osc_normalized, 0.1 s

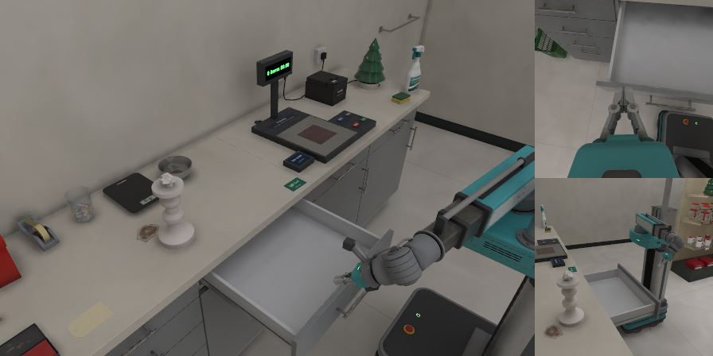R 307 631 298, 72 12 -69, 17 -99 0, 0. Camera -4 1283 1130, 53 -62 -58, -76 -65 0

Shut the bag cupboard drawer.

[-0.001, -0.001, -0.063, 0.000, 0.000, 0.000, 0.99]
